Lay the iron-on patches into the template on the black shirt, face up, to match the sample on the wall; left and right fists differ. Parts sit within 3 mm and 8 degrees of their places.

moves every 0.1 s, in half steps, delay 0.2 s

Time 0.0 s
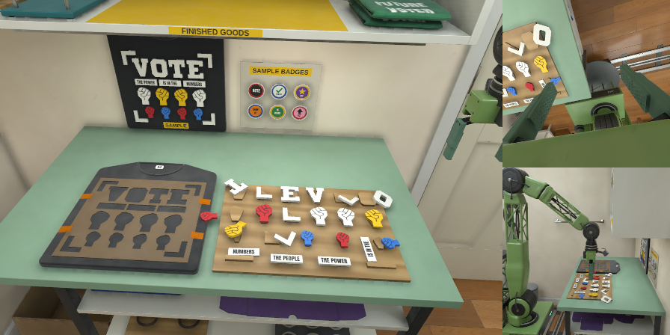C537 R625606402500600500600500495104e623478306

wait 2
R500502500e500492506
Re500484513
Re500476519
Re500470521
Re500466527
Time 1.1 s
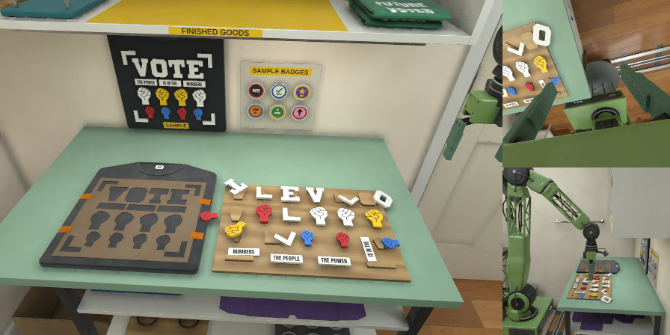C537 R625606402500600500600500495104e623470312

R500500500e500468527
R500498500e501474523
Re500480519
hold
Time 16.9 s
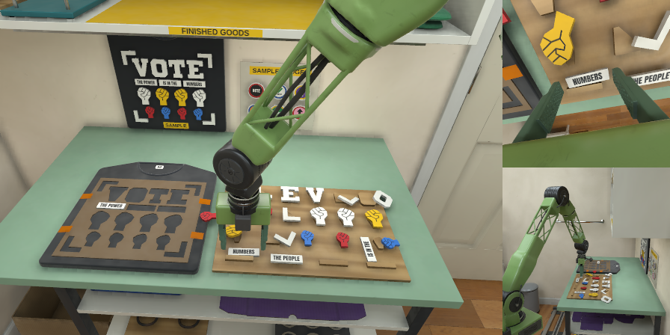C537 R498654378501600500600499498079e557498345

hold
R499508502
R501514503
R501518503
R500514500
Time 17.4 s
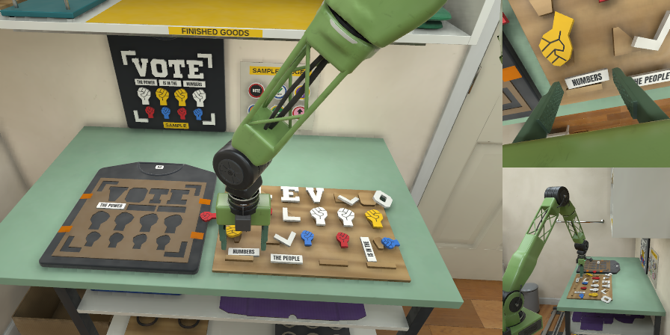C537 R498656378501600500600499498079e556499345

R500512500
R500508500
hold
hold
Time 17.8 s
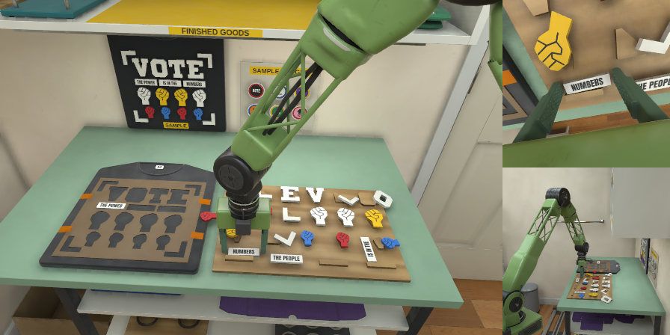C537 R498659378501600500600499498079e555500346

R500500500499500502489
hold
hold
hold
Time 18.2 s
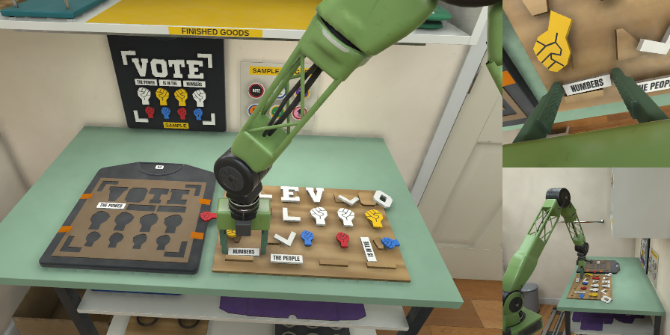C537 R498659378500600499600500498072e555500346

R500496500
R500488500
R500480500
R500474500
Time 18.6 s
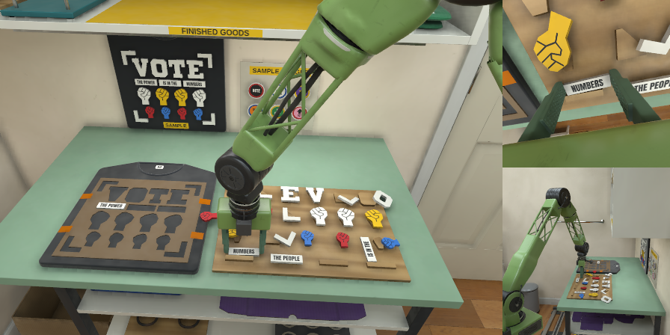C537 R498658378500600499600500498070e555500346

R497474501
R492478504
R492486506
hold
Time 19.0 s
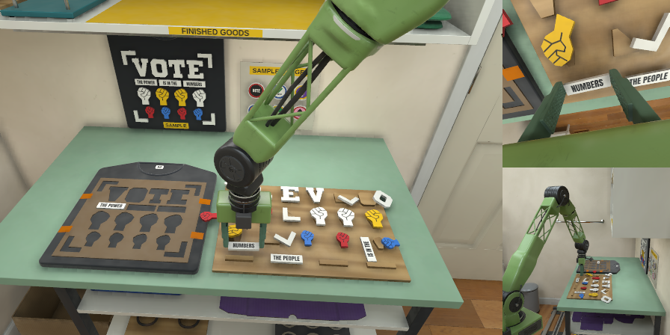C537 R498653379500600499600500498070e558497345

hold
hold
R490498505
R479494514
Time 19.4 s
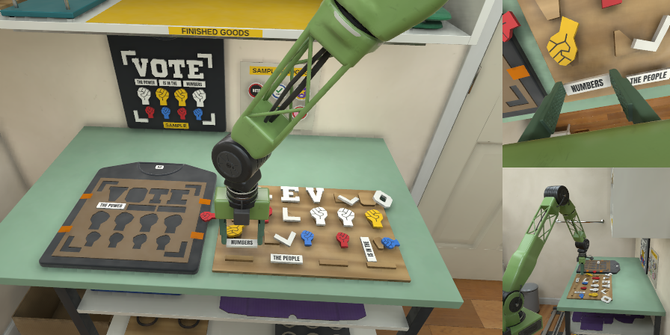C537 R497652379500600499600500498070e558497345

R463492526500502500500
R449490536
R433492548
R422494555502502501500
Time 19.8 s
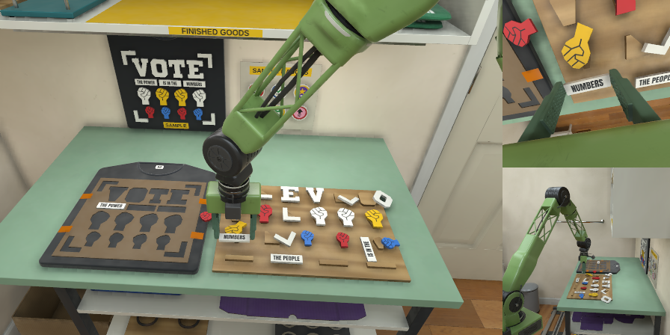C537 R490650384500600499600500497070e555500347

R414496559
R414498559
R414504561
R416508560500502500500
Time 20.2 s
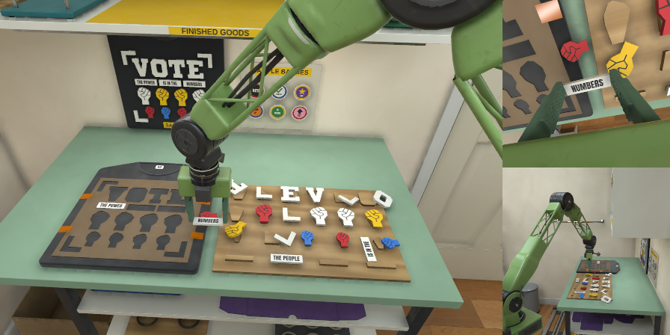C537 R472649397500600500600500496070e547509353

R425512552
R436518545
R451520535501502503500
R464518527
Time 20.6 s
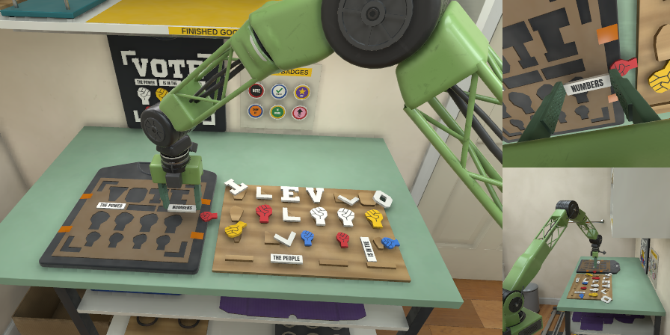C537 R456651408501600500600499496070e537522359

R479512514
R487508508
hold
hold
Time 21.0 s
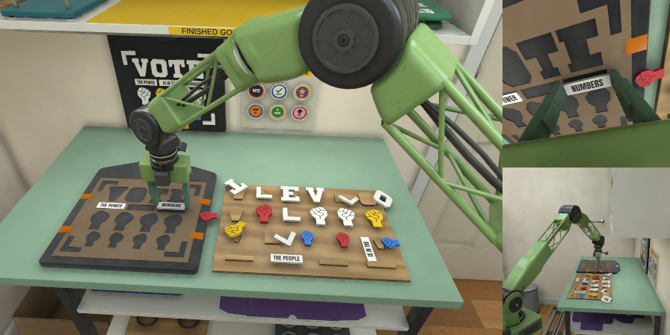C537 R450654412500600500600500495070e534528362

hold
R500506500
R500512500
R500512500
R500510500
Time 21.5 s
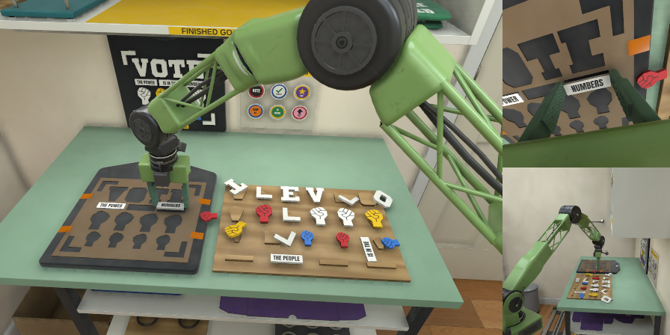C537 R450655412500600500600500495070e533529362

R500508500
hold
hold
R500502500500500500505
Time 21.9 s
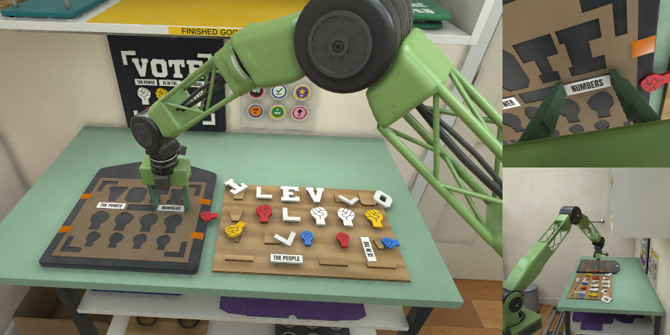C537 R450657412500600500600500495070e533529363

hold
R502500501
hold
hold
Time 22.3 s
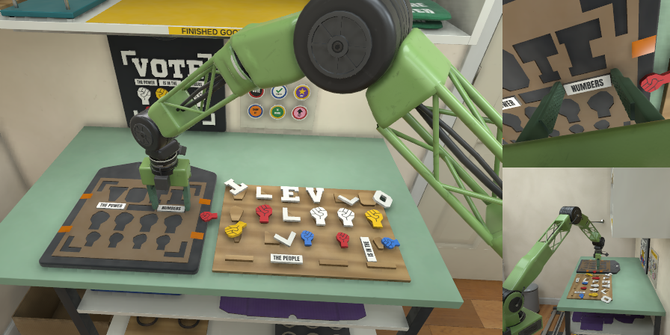C537 R450657412500600500600500495075e533530362

hold
R500490500
R501478498
R509468497
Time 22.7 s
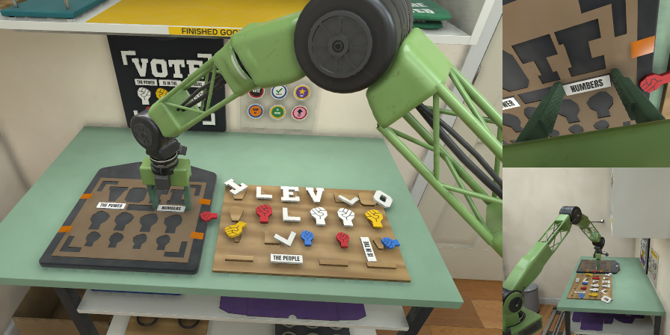C537 R450657412500600500600500495075e533529363

R523468495500500500460
R543470488500500500460
R560474481500498500460
R581482475500498500466
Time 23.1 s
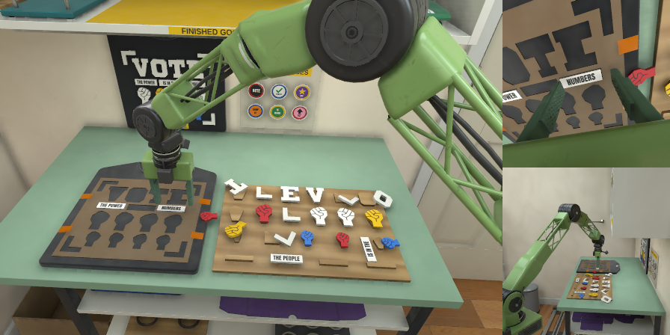C537 R455650411500600500600500495063e538522360

R594490473
R601494471
R601498471
R602500469499500497500
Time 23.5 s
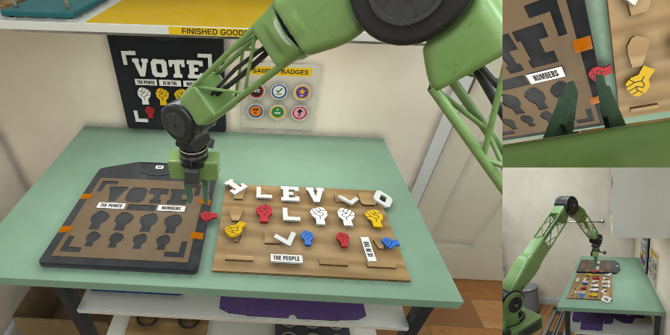C537 R474647405499600500600501496029e549509357

R602500469499498497500
R601500471
R603498471
R604498470
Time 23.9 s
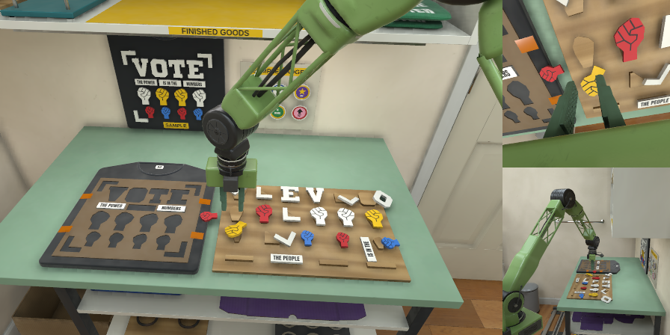C537 R496648398500600500600500496029e561499354

R602500469
R601500471
R601500471
R602498469498498499500
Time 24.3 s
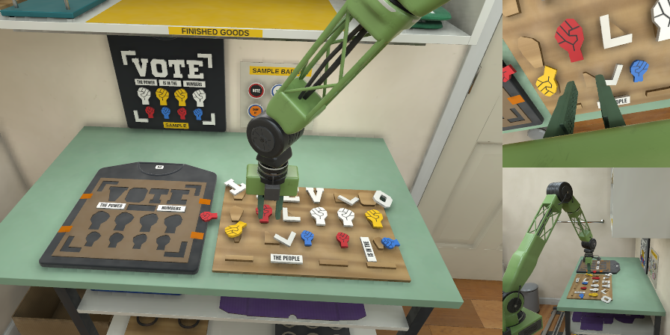C537 R518648392500600500600500496029e573490351

R601500471
R603500471
R601500471
R602506469
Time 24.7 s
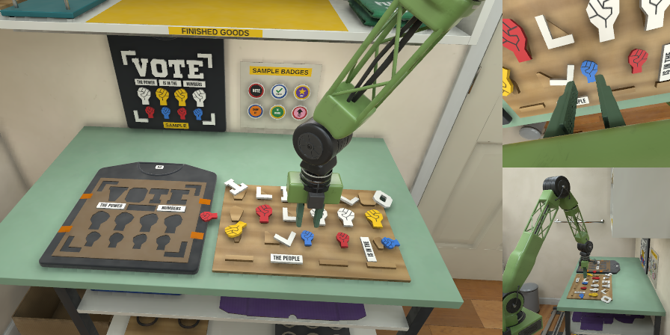C537 R540647386500600499600500497029e584484349

R599512470501498498500
R590522474
R576528478
R557532484
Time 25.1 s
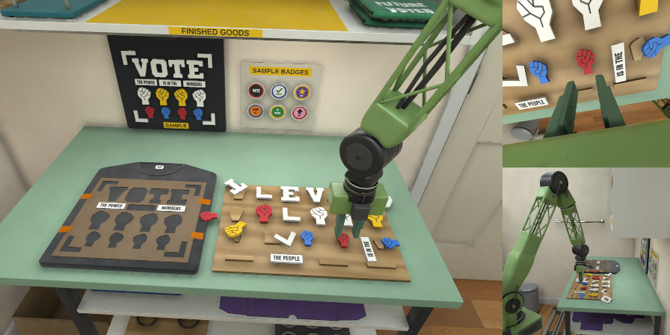C537 R559649380500600500600500498029e591480348

R542530488
R525522493
R514514496
R507508498
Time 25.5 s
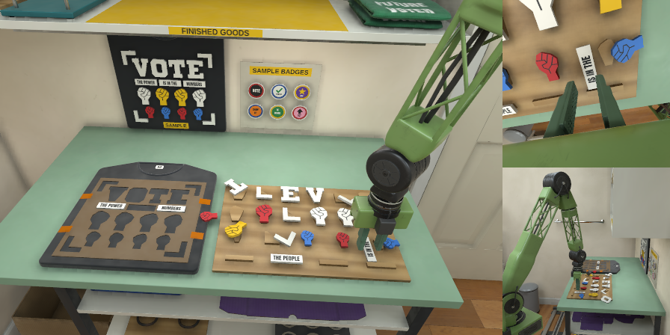C537 R571656377500600500600500498029e593482353

hold
R500500500
hold
hold
R500508500
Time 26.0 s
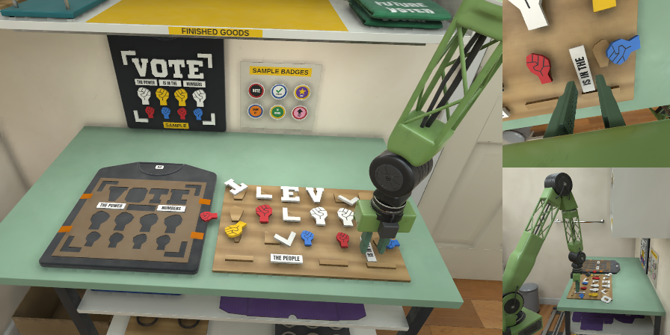C537 R572657376500600500600500498029e593482354

R500514500502498501500
R499518502
R500516500
R500512500
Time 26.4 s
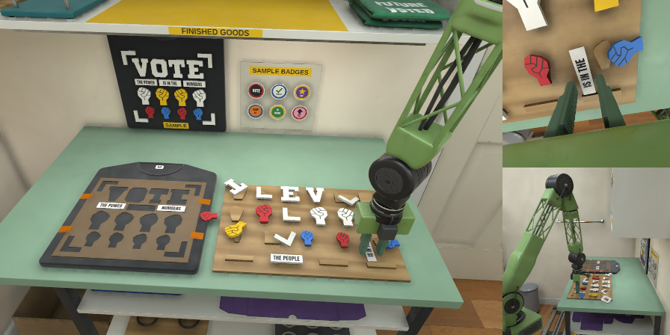C537 R572659376500600501600500499029e591484356

R500508500
hold
R500502500
R501500498501500498487
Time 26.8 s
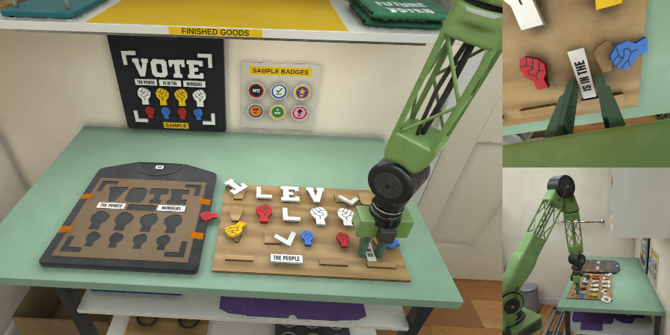C537 R572661377500600501600500499029e589485358

R500500500
hold
hold
R500498500
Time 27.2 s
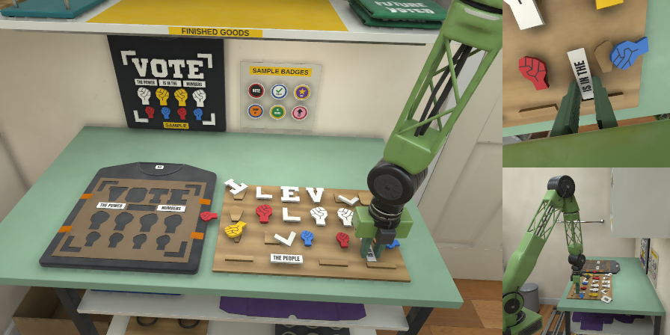C537 R572661377501600501600499499020e589485358

R500492500
R500484500
R500476500
R500472500
R496474501
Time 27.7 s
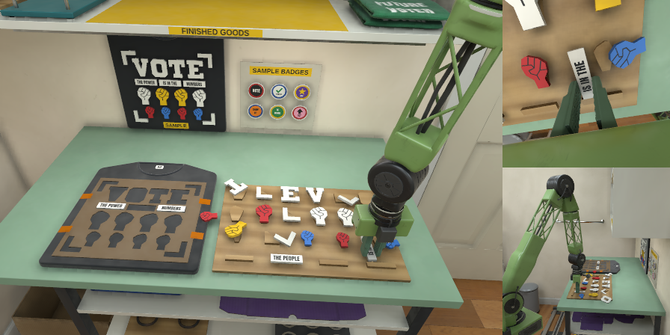C537 R572659377501600501600499499019e591483355

R489480503
hold
hold
R500500500
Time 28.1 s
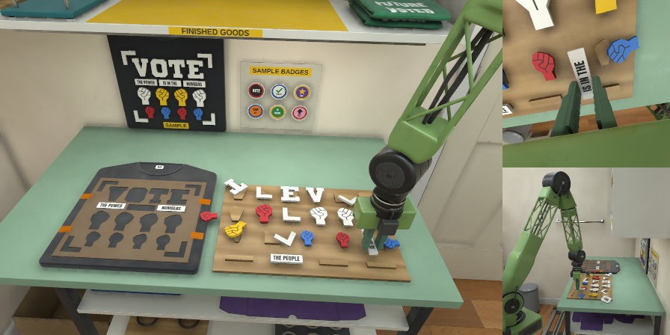C537 R570654377501600501600499499019e594480352

hold
R498498499500502500500
R489496503500508500500
R475492507500514500500
R455488511500522500500
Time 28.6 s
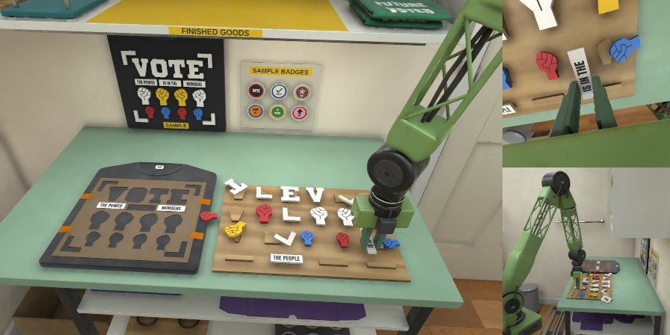C537 R570654377501600501600499498019e594480351

R434486517499530502500
R414488521499532502500
R398490525500532500500
R389494526500530500500
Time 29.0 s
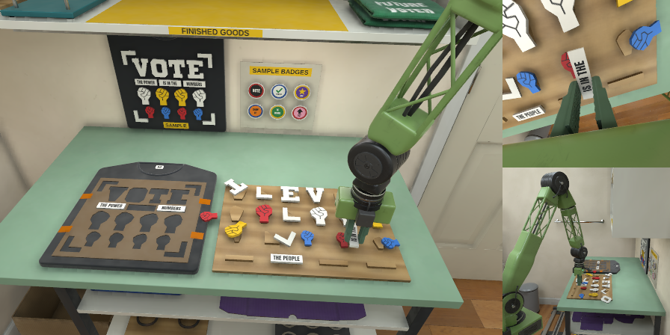C537 R556651380500600500597500477019e589481349

R387496527500530500500
R389498526501532503500
R389500526501532503500
R391500527499532502500
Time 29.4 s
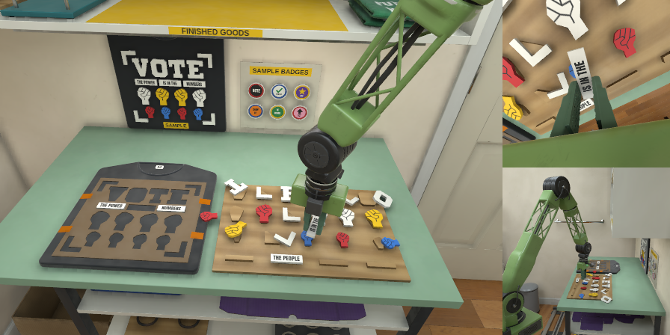C537 R535650385501600500591499458019e581485349

R389502528500532500500
R389502526502532501500
R389500528501530503500
R390500529499530502500
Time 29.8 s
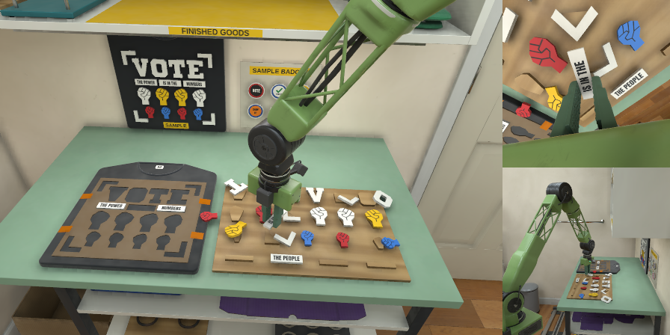C537 R511650391501600500578499437019e569493351

R390502529499532502500
R389502526501532503500
R389500526502532501500
R389500526500532500500
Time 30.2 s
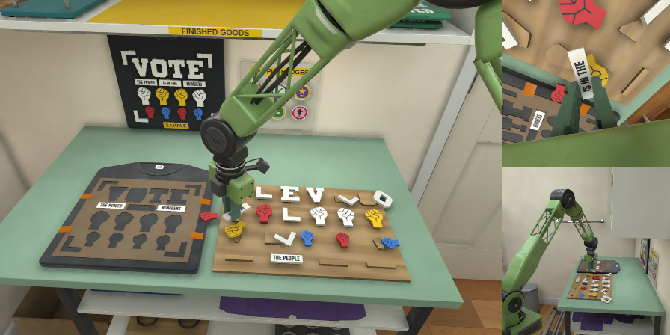C537 R485650398501600500559500419019e553505354

R389502528499530502500
R389500526501530503500
R389502526501532503500
R389506528501532503500
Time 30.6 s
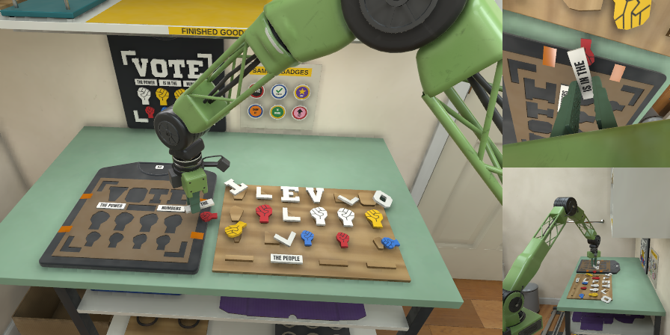C537 R461650403501600500538500408019e540517357

R391510527500530500500
R402516524500530500500
R416524520501532503500
R438524516501530503500
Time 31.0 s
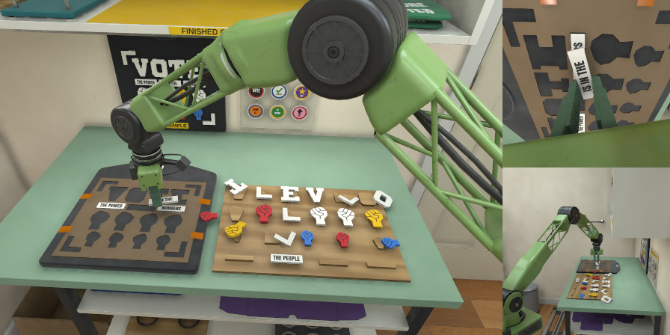C537 R438652409501600500516499401019e527534360

R455524511499524502500
R472518508500516500500
R484510505502512501500
R494504500
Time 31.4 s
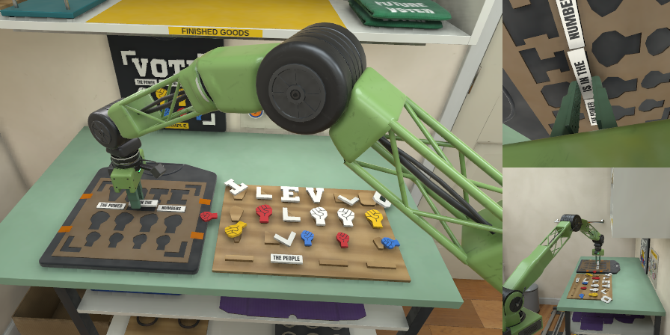C537 R427656412501600500498500400019e520546362

hold
hold
hold
R500504500
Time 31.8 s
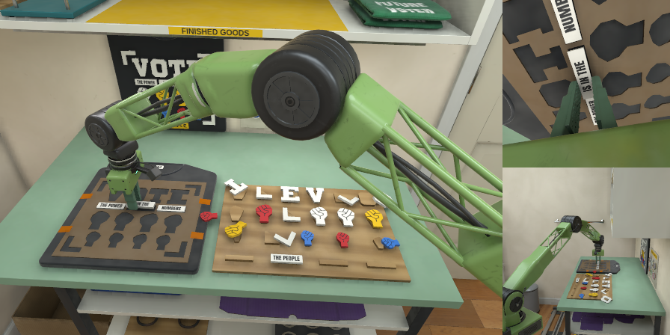C537 R427657412500600500495500400019e520546362

R500510500
R500512500
R500510500
R500506500
R500504500
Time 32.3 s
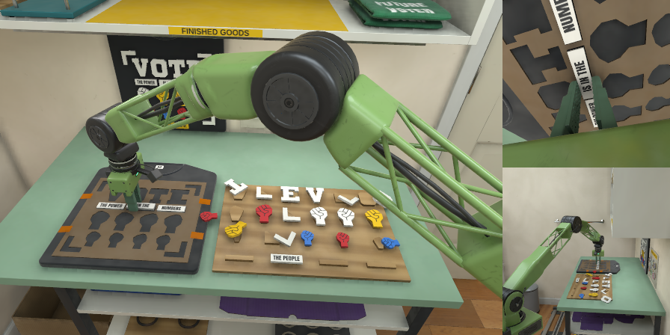C537 R427659412500600500495500400019e519547362

R500502500
hold
hold
R500500500498500499504
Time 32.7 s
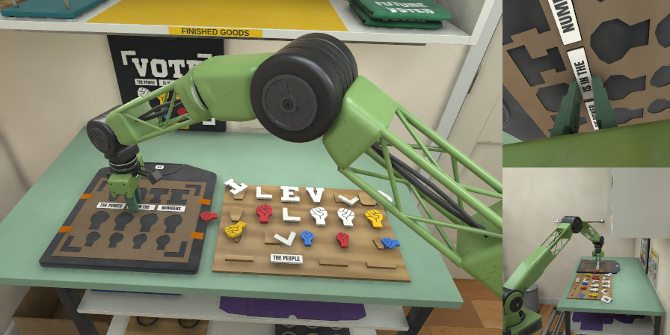C537 R427660412500600500495500400019e519548362

hold
hold
R499500502
hold
R500500500
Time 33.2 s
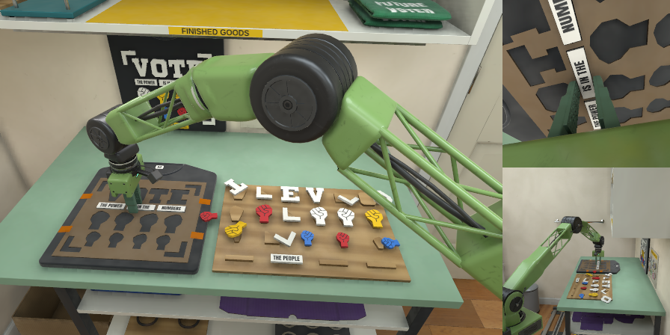C537 R427659412500600500495500400023e519548362

hold
hold
R500488500
R502474501500498500500
R508464502500486500500
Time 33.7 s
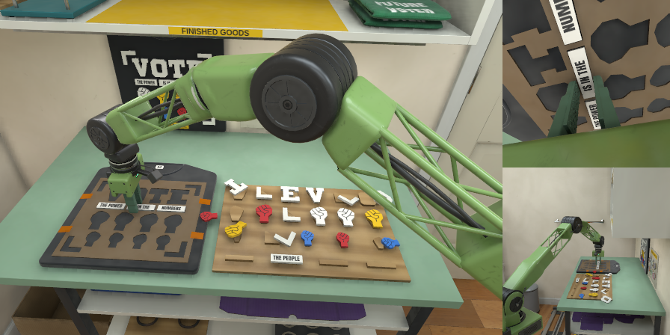C537 R427659412500600500495500400023e519548362

R517464505500470500536
R532468510500452500500
R546472512500438500500
R561480519500434500500
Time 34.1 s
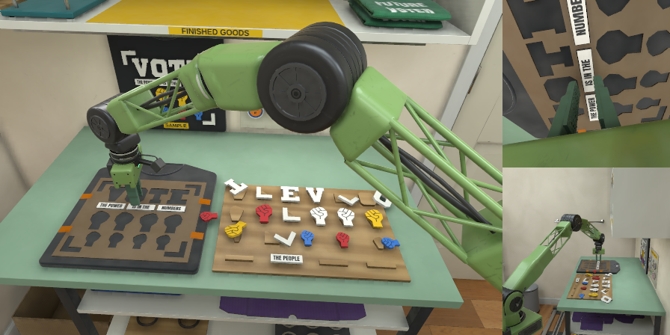C537 R430651413500600500516500401031e523542362

R571488522500434500500
R577494522500434500500
R577498522500432500500
R579500523500432500500
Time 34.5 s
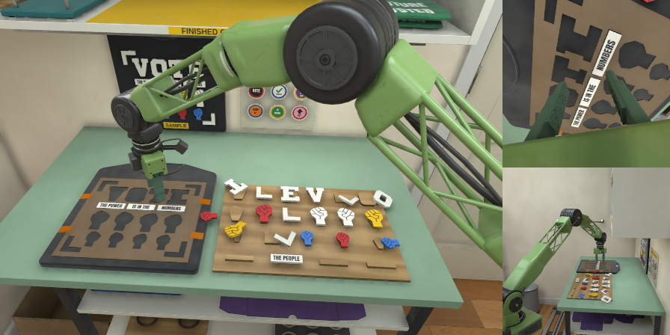C537 R445648417500600500561500421059e532531364

R579500523500434500500
R579500523500434500500
R576498524501432498500
R576498524501432498500
